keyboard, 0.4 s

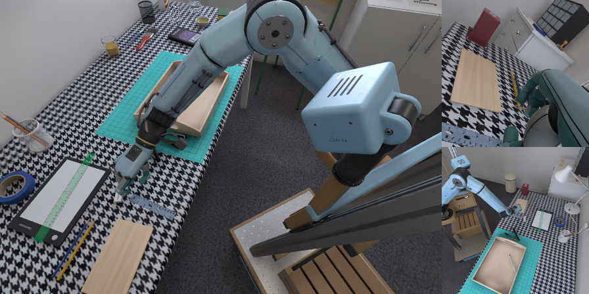R -252 634 305, -19 93 -30, -53 -36 -77, 23, tips 16 20 106, 17 73 108, 6 44 74, -10 40 66, -21 40 59. Camera 729, 0 81 58, 100 0 0

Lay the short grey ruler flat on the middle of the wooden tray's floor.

> d17 f42 s3 i6 q5 l3
